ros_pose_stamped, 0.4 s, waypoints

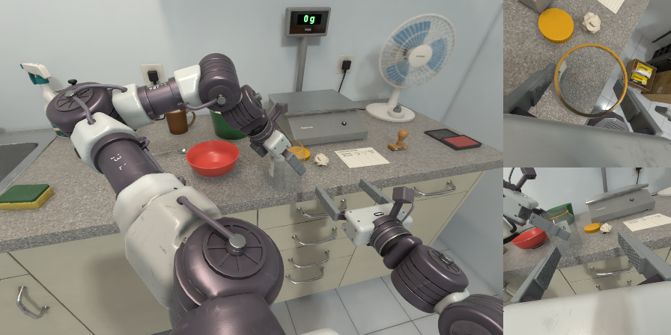R 368 433 84, 0 100 -7, 100 0 0, 104. L 288 582 78, 59 19 -79, 31 -95 0, 104. Camera 72 90 433, 18 79 -58, 97 -23 0
right_pose: {position: {x: 0.3676, y: 0.4334, z: 0.0838}, orientation: {x: -0.517, y: -0.516, z: -0.483, w: 0.483}}
right_gripper: {position: 0.1040}
left_pose: {position: {x: 0.2879, y: 0.5824, z: 0.0781}, orientation: {x: -0.934, y: -0.147, z: -0.323, w: 0.050}}
left_gripper: {position: 0.1040}

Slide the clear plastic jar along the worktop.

right_pose: {position: {x: 0.3678, y: 0.4334, z: 0.0836}, orientation: {x: -0.517, y: -0.516, z: -0.483, w: 0.483}}
left_pose: {position: {x: 0.2884, y: 0.5822, z: 0.0783}, orientation: {x: -0.934, y: -0.147, z: -0.322, w: 0.049}}
left_gripper: {position: 0.0900}
